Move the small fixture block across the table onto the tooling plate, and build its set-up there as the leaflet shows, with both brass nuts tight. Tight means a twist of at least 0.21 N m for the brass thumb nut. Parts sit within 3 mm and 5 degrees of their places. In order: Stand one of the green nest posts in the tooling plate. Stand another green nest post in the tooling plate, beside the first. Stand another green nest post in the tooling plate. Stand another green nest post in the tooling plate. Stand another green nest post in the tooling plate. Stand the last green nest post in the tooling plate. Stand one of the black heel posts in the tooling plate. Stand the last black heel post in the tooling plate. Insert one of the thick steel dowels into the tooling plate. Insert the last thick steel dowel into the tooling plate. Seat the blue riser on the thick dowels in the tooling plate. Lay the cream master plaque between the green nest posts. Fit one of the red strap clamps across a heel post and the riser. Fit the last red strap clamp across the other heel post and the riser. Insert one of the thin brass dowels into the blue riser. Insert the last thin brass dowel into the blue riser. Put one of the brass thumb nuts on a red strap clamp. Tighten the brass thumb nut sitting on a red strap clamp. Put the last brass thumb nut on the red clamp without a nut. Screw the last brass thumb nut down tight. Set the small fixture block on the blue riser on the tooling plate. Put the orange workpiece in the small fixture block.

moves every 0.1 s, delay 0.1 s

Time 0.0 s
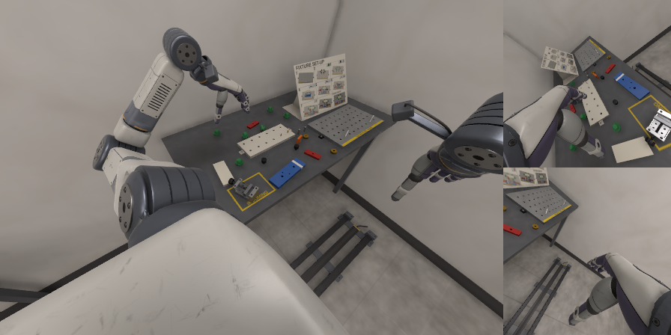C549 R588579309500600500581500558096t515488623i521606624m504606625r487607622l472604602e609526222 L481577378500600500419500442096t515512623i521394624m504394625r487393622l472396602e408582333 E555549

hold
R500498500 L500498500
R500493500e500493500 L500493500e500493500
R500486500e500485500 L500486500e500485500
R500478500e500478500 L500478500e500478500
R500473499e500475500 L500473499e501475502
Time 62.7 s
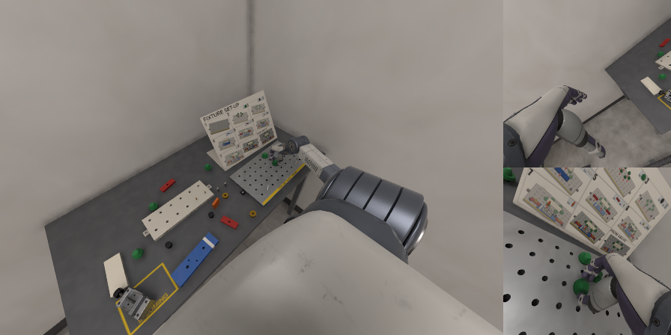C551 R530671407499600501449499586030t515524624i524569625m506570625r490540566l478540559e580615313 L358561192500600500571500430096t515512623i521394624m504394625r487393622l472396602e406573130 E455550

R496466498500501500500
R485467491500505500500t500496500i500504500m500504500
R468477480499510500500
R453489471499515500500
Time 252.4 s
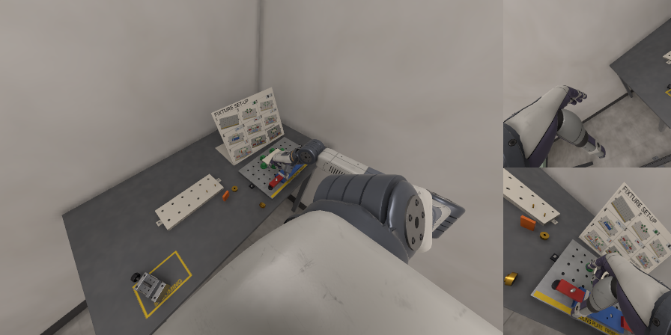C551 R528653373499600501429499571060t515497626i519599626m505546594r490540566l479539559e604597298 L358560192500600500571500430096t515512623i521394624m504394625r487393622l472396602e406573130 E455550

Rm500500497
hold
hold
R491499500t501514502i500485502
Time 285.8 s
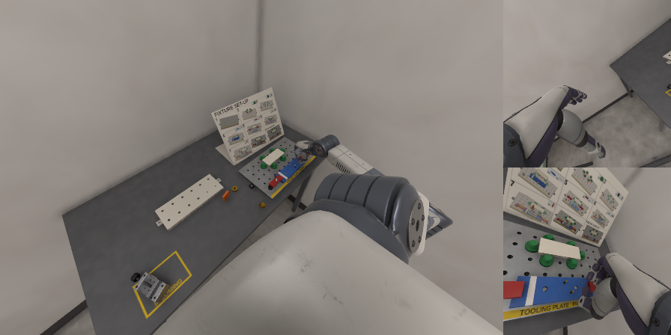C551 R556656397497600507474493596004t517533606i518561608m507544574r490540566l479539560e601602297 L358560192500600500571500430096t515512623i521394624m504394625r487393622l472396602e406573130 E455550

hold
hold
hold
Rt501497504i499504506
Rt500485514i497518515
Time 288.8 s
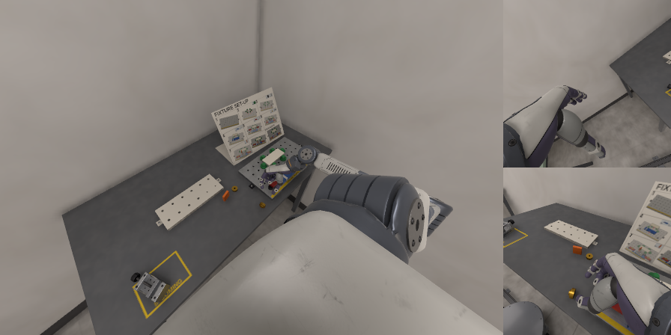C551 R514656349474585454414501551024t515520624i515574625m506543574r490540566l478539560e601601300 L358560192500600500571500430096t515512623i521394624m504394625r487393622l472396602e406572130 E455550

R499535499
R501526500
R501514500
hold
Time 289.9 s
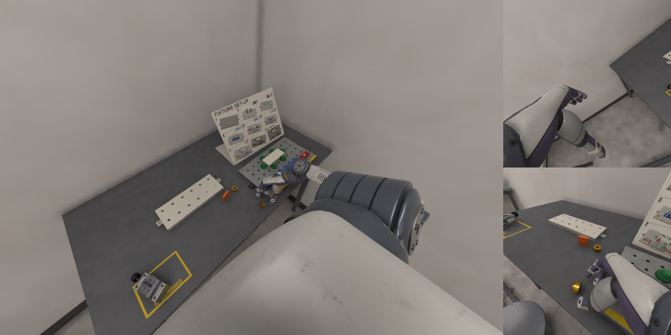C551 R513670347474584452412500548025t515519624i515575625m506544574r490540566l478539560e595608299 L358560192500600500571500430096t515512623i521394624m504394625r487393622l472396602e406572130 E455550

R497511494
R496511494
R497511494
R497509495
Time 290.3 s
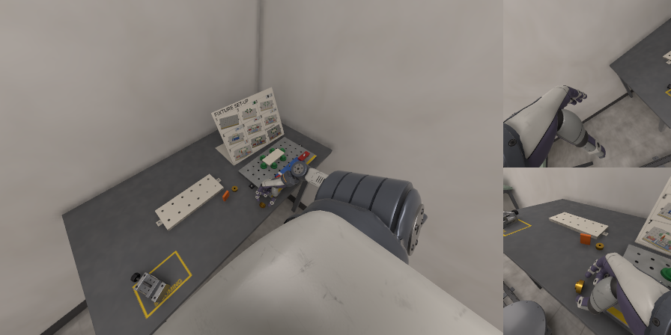C551 R512674345474584452412500548025t515519624i515575625m506544574r490540566l478539560e594609298 L358560192500600500571500430096t515512623i521394624m504394625r487393622l472396602e406572130 E455550

R498506497
hold
hold
Rt500505500i500495500
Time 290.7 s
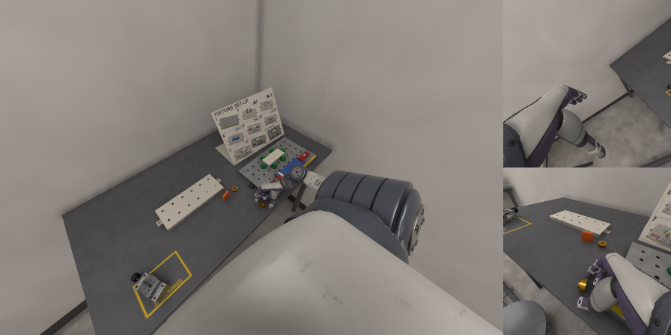C551 R511676344474584452412500548025t515519624i515575625m506544574r490540566l478539560e593611297 L358560192500600500571500430096t515512623i521394624m504394625r487393622l472396602e406572130 E455550

hold
Rt500505500i500495500
Rt500504500i500495500
Rt500504500i500495500
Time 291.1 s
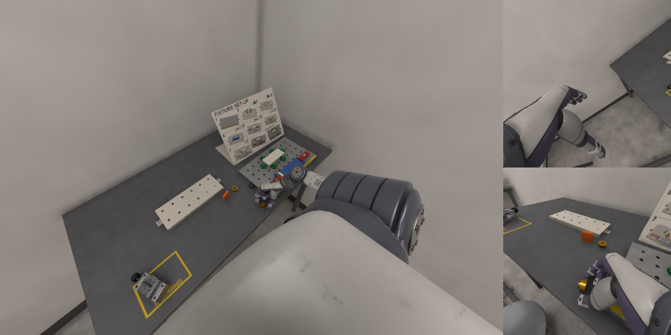C551 R511676344474584452412500548017t515524624i515570625m506544574r490540566l478539560e593611297 L358560192500600500571500430096t515512623i521394624m504394625r487393622l472396602e406572130 E455550

Rt500504500i500495500
Rt500505500i500498500
Rt500503499i500497499
Rt501507498i501493498m500500498r500500498l501500498
Rt501510497i502488497m500500497r500500497
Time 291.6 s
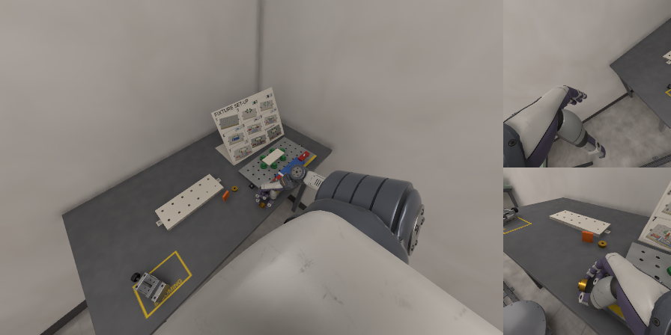C551 R511676344474584452412500548013t515527625i515567626m506544574r490540566l478539560e593611297 L358560192500600500571500430096t515512623i521394624m504394625r487393622l472396602e406572130 E455550

Rt501511497m500500497r500500497l501500497
Ri501488497m500500497r500500497
Rm500500497r500500497l501500497
Rm500500497r500500497
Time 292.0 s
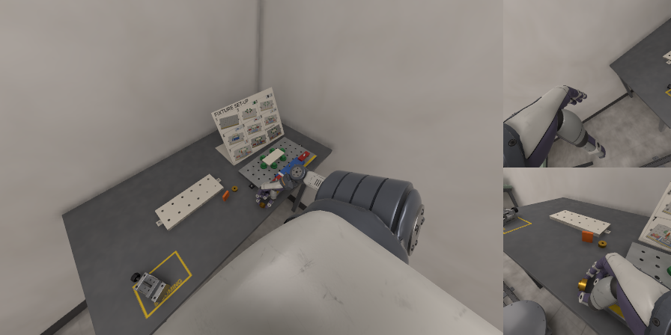C551 R511676344474584452412500548012t515528624i516566625m506544570r490540562l479539556e593611297 L358560192500600500571500430096t515512623i521394624m504394625r487393622l472396602e406572130 E455550

Rm500500497r500500497l500500498
Rm500500497r500500497l500500498
hold
Rm500500497r500501498l500501498
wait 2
R500496500m500501499r499501499l500501499
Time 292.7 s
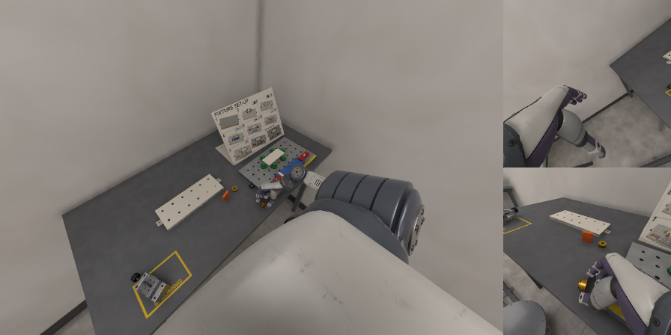C551 R511676344474584452412500548012t515528624i515565625m507544564r491540557l479540552e593611297 L358560192500600500571500430096t515512623i521394624m504394625r487393622l472396602e406572130 E455550

R500492500
R500490500
R501490499r500502499l500501499
R501487499
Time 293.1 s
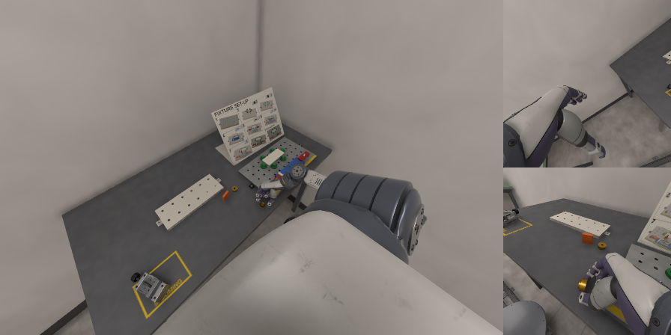C551 R511674344474584452412500548012t515528624i515565625m507545563r490541557l478541551e594610297 L358560192500600500571500430096t515512623i521394624m504394625r487393622l472396602e406572130 E455550

R500482500
R499471501
R499460503500501499500
R494456512504501496500
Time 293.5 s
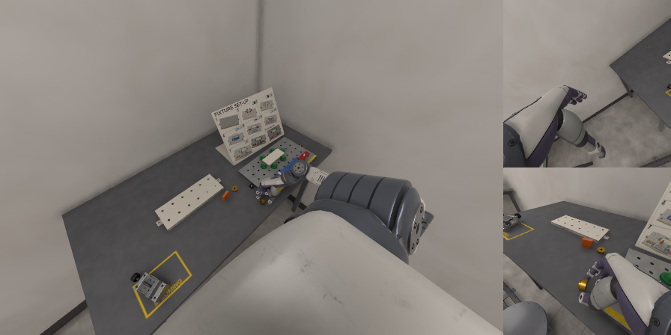C551 R511667344474584452412500548012t515528624i515565625m507545563r490543556l478542550e597607298 L358560192500600500571500430096t515512623i521394624m504394625r487393622l472396602e406572130 E455550

R487461522509502492500
R481474532513502489500
R478487537515502487500
R478495539515502487500
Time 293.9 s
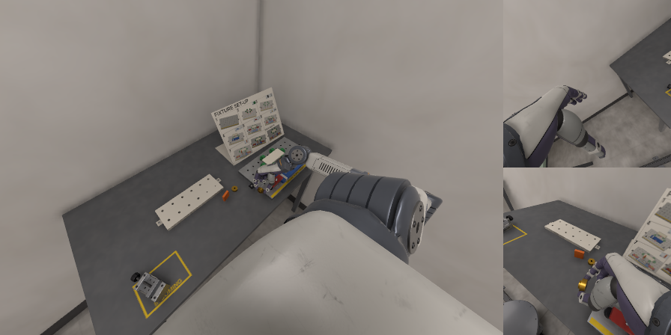C551 R507653352481590462414503550012t515528624i515565625m507545563r490543556l478542550e599599307 L358560192500600500571500430096t515512623i521394624m504394625r487393622l472396602e406572130 E455550

R478495539516503486500
R481495536516503487500
R483495534517503487500
R487496530517502487500
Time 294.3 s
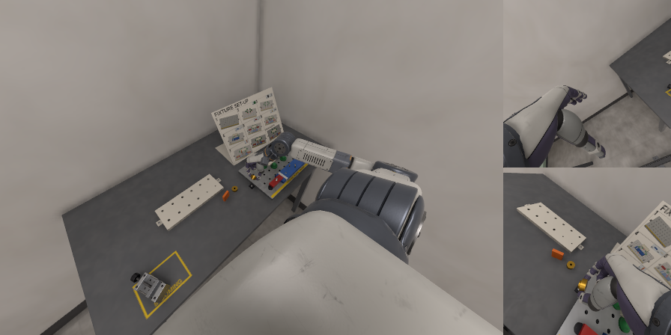C551 R499651367497598482416508554012t515528624i515565625m507545563r490543556l478542550e592597321 L358560192500600500571500430096t515512623i521394624m504394625r487393622l472396602e406572130 E455550

R491497525517503487500
R496498520517503487500
R500499515517503487500
R505500510517502487500
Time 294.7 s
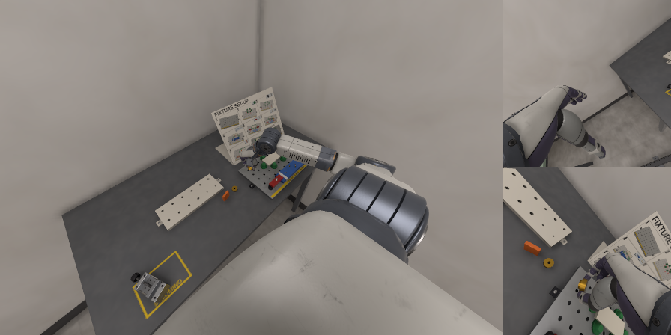C551 R496650378512599501420509559012t515528624i515565625m507545563r490543556l478542550e584599328 L358560192500600500571500430096t515512623i521394624m504394625r487393622l472396602e406572130 E455550

R510501505517502487500
R515501500517502488500
R520503496517502488500
R524504492518502488500
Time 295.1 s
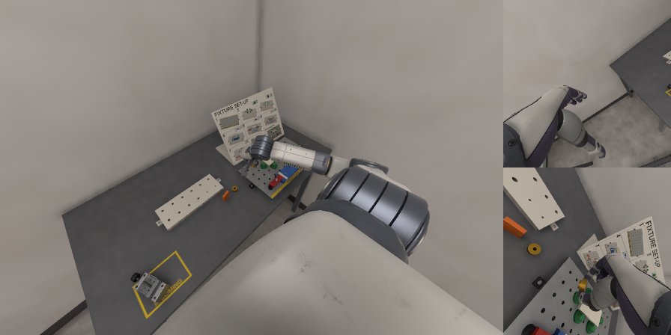C551 R500650382531592525424509564012t515528624i515565625m507545563r490543556l478542550e582601328 L358560192500600500571500430096t515512623i521394624m504394625r487393622l472396602e406572130 E455550

R528504488518502488500
R530505485518502488500t500511497
R531504485517502488500
R531505485517502488500
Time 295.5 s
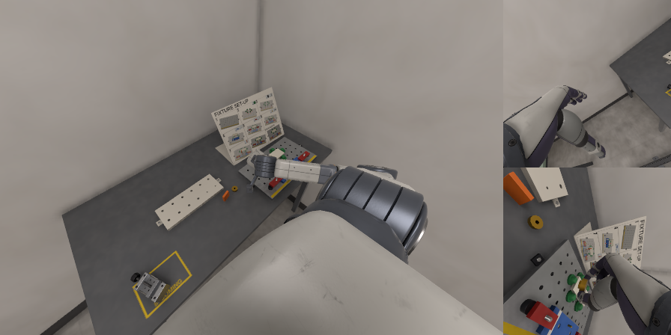C551 R511651379545577545426505567012t515528624i515565625m507545563r490543556l478542550e587601322 L358560192500600500571500430096t515512623i521394624m504394625r487393622l472396602e406572130 E455550

R531506485517502488500
R528512487516502489500e508503485
R523519489514502490500
R514523494509501494500
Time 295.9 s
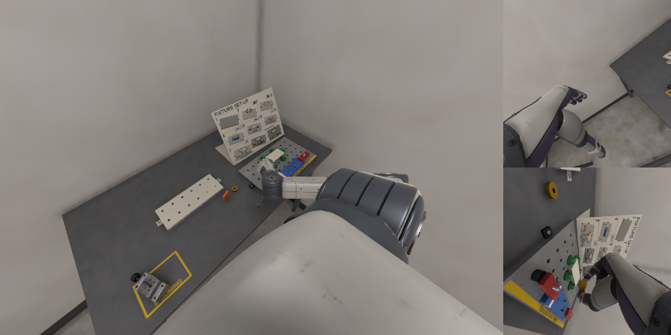C551 R522652374556560557428501569012t515528624i515566625m507545563r490543556l478542550e592601316 L358560192500600500571500430096t515512623i521394624m504394625r487393622l472396602e406573130 E455550

R506522497
R501514500
hold
hold
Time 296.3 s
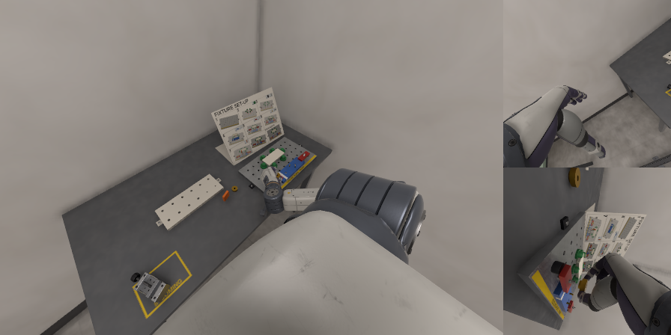C551 R527660372560550562429498570012t515528624i515566625m507545563r490543556l478542550e591605312 L358560192500600500571500430096t515512623i521394624m504394625r487393622l472396602e406572130 E455550

hold
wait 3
R500500500499500500500
R501500500498500501500
R501500500497500501500
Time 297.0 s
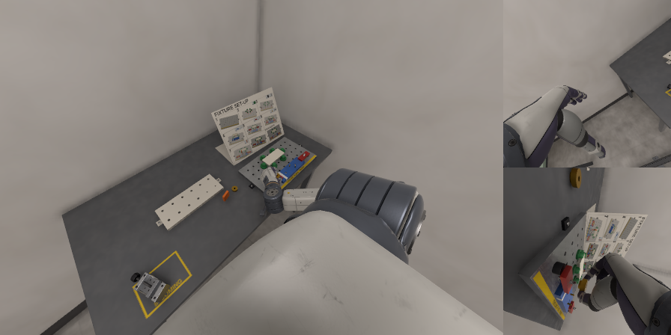C551 R527661372560550562429498570012t515528624i515566625m507545563r490543556l478542550e591605312 L358560192500600500571500430096t515512623i521394624m504394625r487393622l472396602e406572130 E455550

R501501499497500502500
hold
R500501499498500502500
R500502500
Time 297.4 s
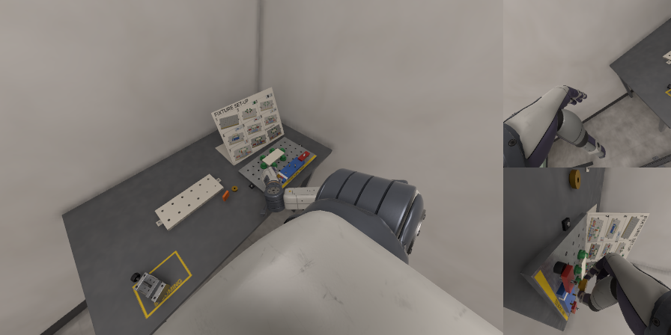C551 R527661372559554560429499570012t515528624i515566625m507545563r490543556l478542550e592604312 L358560192500600500571500430096t515512623i521394624m504394625r487393622l472396602e406572130 E455550

R500504500
R500506500499500500500
R500506500
R500504500
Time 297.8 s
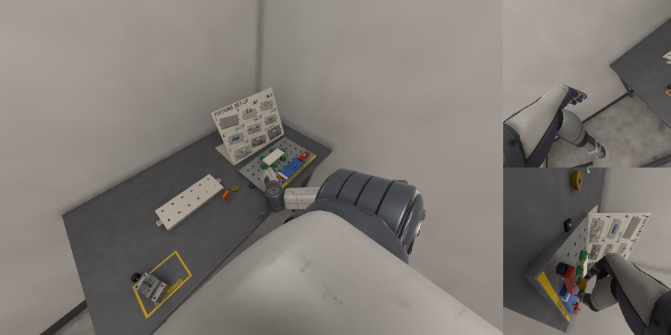C551 R527663372559555559429500570012t515528624i515566625m507545563r490543556l478542550e592604312 L358560192500600500571500430096t515512623i521394624m504394625r487393622l472396602e406572130 E455550

hold
hold
R500502500
R500503500t500508499i501491498
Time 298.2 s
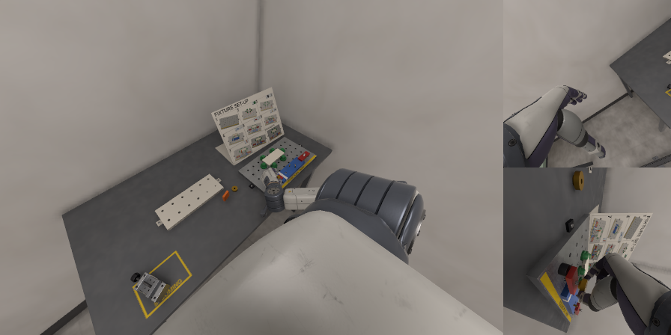C551 R527664372559555559429500570012t515528624i515566625m507545563r490543556l478542550e592604312 L358560192500600500571500430096t515512623i521394624m504394625r487393622l472396602e406572130 E455550

R500503500t500503499i500497499
Rt500499500i500501500
Rt500497500i500503500
Rt500495500i500505500
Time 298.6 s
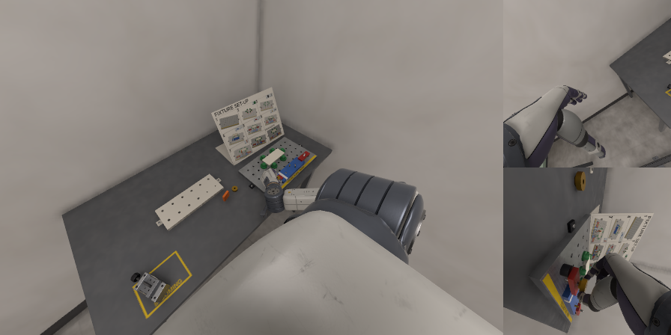C551 R527665372559555559429500570014t515526624i515567625m507545563r490543556l478542550e592605311 L358560192500600500571500430096t515512623i521394624m504394625r487393622l472396602e406572130 E455550

Rt500494500i500506500m500499505r500498504l500498504
Rt500496500i500504500m500498507r500499504l500499503
Rm500499507r500498507l501498505
Rm500500506l501499502
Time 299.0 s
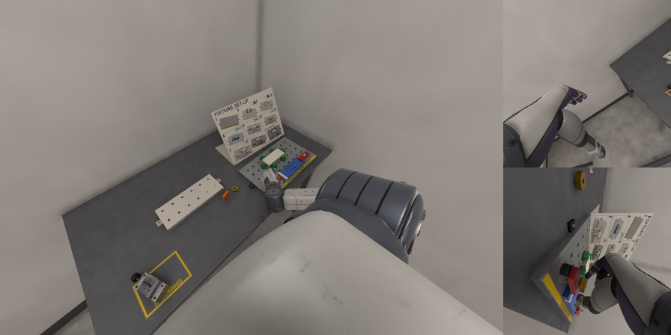C551 R527665372559555559429500570022t515521624i515573625m507543569r490541559l478541553e592605311 L358560192500600500571500430096t515512623i521394624m504394625r487393622l472396602e406572130 E455550

Rr500500504
Rr500500502l500500502
Rm500500501r500500502
hold
Rr500500501l500500502
R500496500r500500501
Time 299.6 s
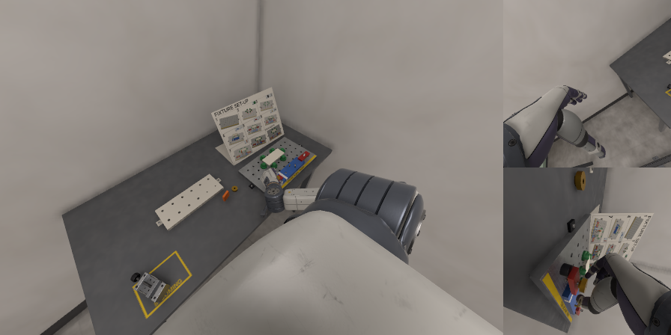C551 R527665372559555559429500570022t515521624i515573625m507543573r490540565l478539557e592605311 L358560192500600500571500430096t515512623i521394624m504394625r487393622l472396602e406572130 E455550

R500490500
R500484500l501500501
R500483500
R500486500
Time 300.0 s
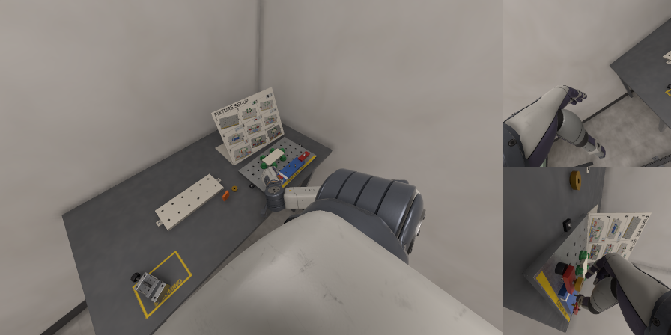C551 R527661372559555559429500570022t515521624i515573625m507543574r490540566l478539559e593603312 L358560192500600500571500430096t515512623i521394624m504394625r487393622l472396602e406572130 E455550

R500492500
hold
hold
hold
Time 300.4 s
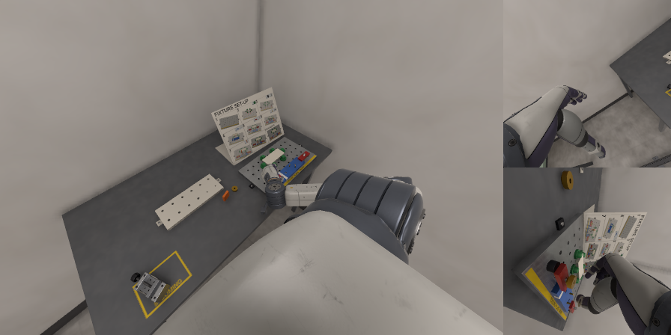C551 R527657372559555559429500570022t515521624i515573625m507543574r490540566l479539559e593602313 L358560192500600500571500430096t515512623i521394624m504394625r487393622l472396602e406572130 E455550

Rt500499500i500501500m499500501
Rt500492502i501510502m499501510
Rt500481502i504519502m498514535
Rt501474500i506523500m498544548
Rt501476497i507521497m499557538
Ri505514497m502542515
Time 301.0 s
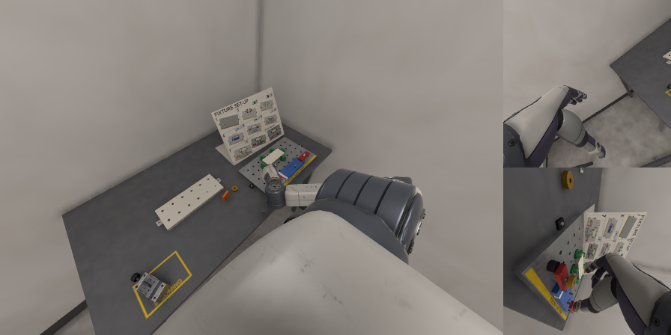C551 R527657372559555559429500570057t515502626i519592627m504557610r490540566l479539559e593602313 L358560192500600500571500430096t515512623i521394624m504394625r487393622l472396602e406572130 E455550

Rm502524501
Rm502511499
hold
R500500500499501502500t500511501i500488501m500488500
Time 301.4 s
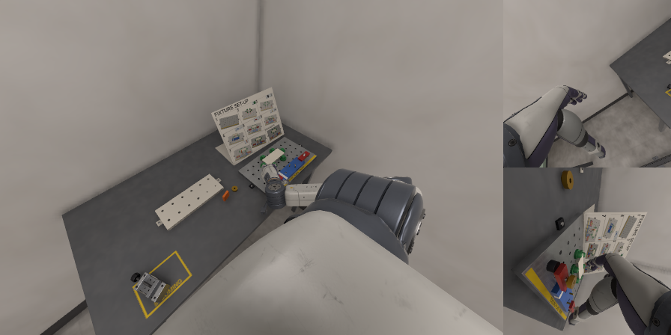C551 R527657372559555559429500570096t515488623i523606624m506604625r490540566l479539559e593602313 L358560192500600500571500430096t515512623i521394624m504394625r487393622l472396602e406572130 E455550

R500500500498502504500m500488500
R501499501496504508500t500514501i500487500m500488500e502495502
R501498502493506511500t500512500i500489500m500488500
R501498502492508514500t500512500i500488500m500488500
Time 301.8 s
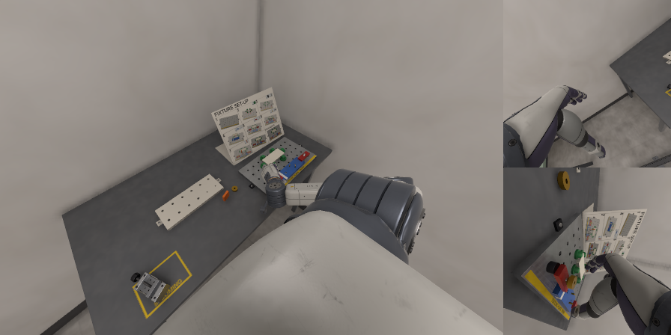C551 R527658372557560556431498572078t515500624i523593625m506594625r490540566l479539559e594601313 L358560192500600500571500430096t515512623i521394624m504394625r487393622l472396602e406572130 E455550

R501498502491509516500t500512500i500488500m500488500
R502498502490510517500t500501500i501500500m500499500
R502498503490510517500t500505500i500499500m500498500r500500499l500500499
R502498503490509517500t500503500i500495500m500495500r500499500l500499500
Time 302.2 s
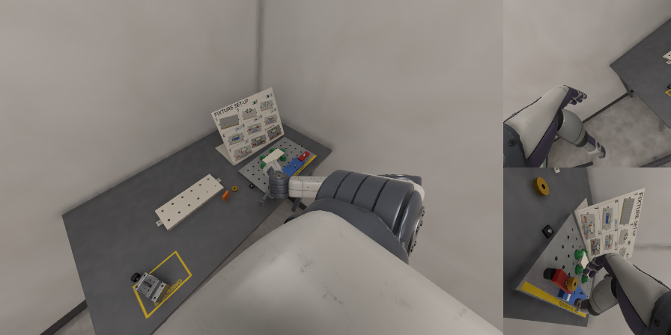C551 R528658372549577541441495580053t515513625i524580625m506581625r490540566l479539559e596598313 L358560192500600500571500430096t515512623i521394624m504394625r487393622l472396602e406572130 E455550

R502499502490509517500i500495500m500495500l500500501e508491497
R502499502490509517500t500504500i500495500m500496500l500500501
R502499502491510516500t500504500i500499500r500501500
R503499503491509516500t500502500i500499500
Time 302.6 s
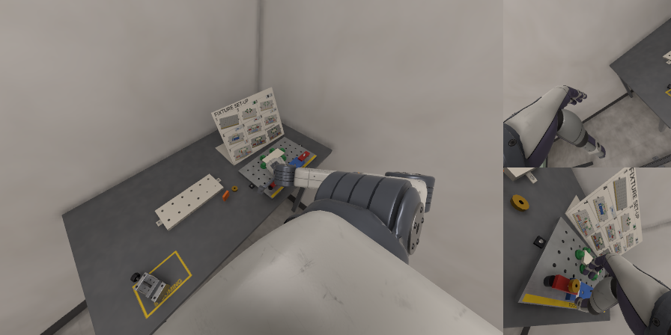C551 R528658373534591524453494588046t515516625i524577626m506577625r490540566l479539560e600595311 L358560192500600500571500430096t515512623i521394624m504394625r487393622l472396602e406572130 E455550

R503499502490509516500t500503500i500497500m500497500
R503500502490509516500t499500500i500499500m500499500
R503500502491509516500e506497490
R503500502493508513500t500499500i500501500m500501500
